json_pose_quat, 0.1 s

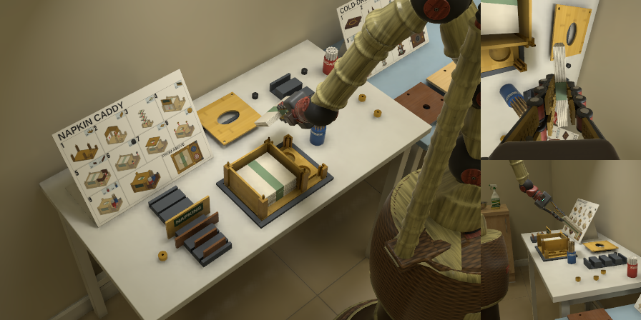R 489 264 234, 73 -5 -68, 64 39 66, 16. Base. Camera -622 863 1447, 61 -25 -75, -38 -92 0
{"arm": {"position": [0.489, 0.264, 0.234], "rotation": [0.342, 0.515, 0.759, 0.202], "gripper": 0.016}, "base": [0.000, 0.000, 0.000]}

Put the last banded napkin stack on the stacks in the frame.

{"arm": {"position": [0.452, 0.283, 0.218], "rotation": [0.355, 0.507, 0.734, 0.280], "gripper": 0.000}}
